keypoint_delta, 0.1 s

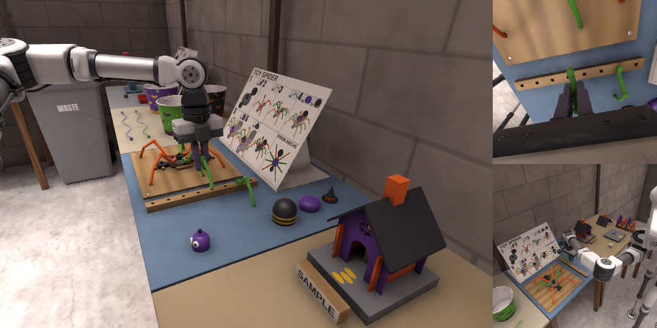R -110 323 636, 3 100 -4, 88 -1 47, 9. Base. Camera 414, 0 45 89, 100 -1 0

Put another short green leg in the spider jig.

R463496551503500512490500498 B500500500
